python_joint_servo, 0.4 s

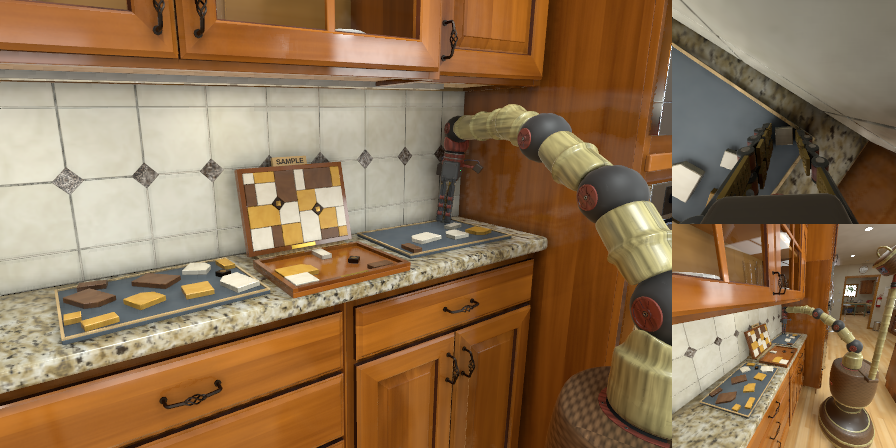R joints 39 45 9 40 5 82 -54, 669 -487 35, 11 2 -99, 25 -97 1, 36. Torso joints 28. Base. Camera 39 847 351, 62 -75 -23, -77 -63 -2
arm.servo_j([0.681, 0.779, 0.159, 0.699, 0.085, 1.429, -0.946])
arm.gripper.move(0.036)
torso.move(0.028)
base.move(0.000, 0.000, 0.000)

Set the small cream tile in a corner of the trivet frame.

arm.servo_j([0.680, 0.784, 0.156, 0.694, 0.085, 1.433, -0.945])
arm.gripper.move(0.023)
